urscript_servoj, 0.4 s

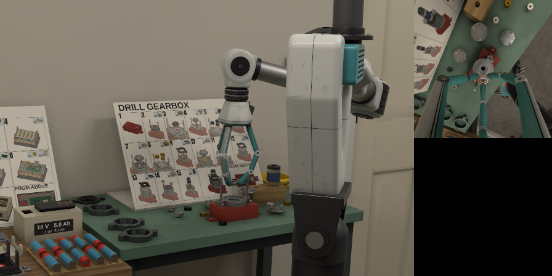R joints -35 69 42 129 -101 103 65, 281 -399 100, 0 0 -100, -76 65 0, 23, tips 0 -17 199, 16 9 199, -16 9 199. Torso joints 386. Base. Camera -153 1188 500, 30 -94 -18, -95 -31 4
servoj([-0.6039, 1.2117, 0.7256, 2.2532, -1.7645, 1.8036, 1.1376])
rq_move(221)
set_thumb([0.000, -0.017, 0.199])
set_index([0.016, 0.009, 0.199])
set_middle([-0.016, 0.009, 0.199])
set_torso([0.386])
set_base([0.000, 0.000, 0.0000])

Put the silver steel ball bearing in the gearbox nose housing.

servoj([-0.6706, 1.1686, 0.7004, 2.2245, -1.8421, 1.7294, 1.0844])
rq_move(242)
set_thumb([0.000, -0.014, 0.198])
set_index([0.011, 0.007, 0.198])
set_middle([-0.011, 0.006, 0.197])
set_base([0.000, 0.000, 0.0001])
